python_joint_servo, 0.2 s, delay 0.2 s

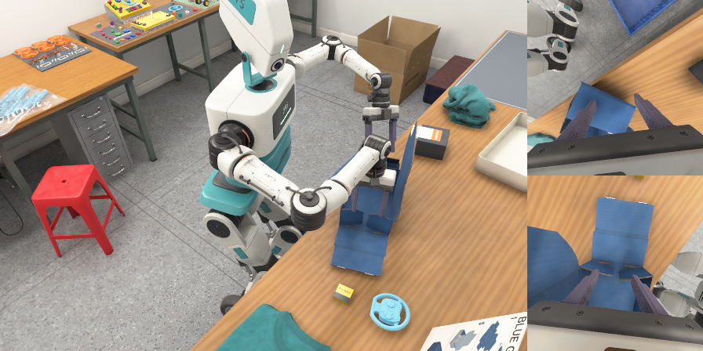R joints 85 26 -85 98 -95 93 -21, 455 -85 93, 2 0 -100, -100 -3 -2, 77. L joints 80 73 -85 114 -81 61 -10, 443 233 93, 19 -44 -88, 76 64 -16, 89. Torso joints 313. Base. Camera 517 -1008 1058, -31 67 -67, 93 37 -6
right.servo_j([1.477, 0.461, -1.476, 1.704, -1.661, 1.630, -0.367])
right.gripper.move(0.077)
left.servo_j([1.390, 1.269, -1.491, 1.997, -1.420, 1.063, -0.172])
left.gripper.move(0.089)
torso.move(0.313)
base.move(0.000, 0.000, 0.000)

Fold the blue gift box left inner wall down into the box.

right.servo_j([1.460, 0.461, -1.489, 1.692, -1.669, 1.617, -0.374])
right.gripper.move(0.078)
left.servo_j([1.390, 1.259, -1.489, 1.995, -1.417, 1.066, -0.157])
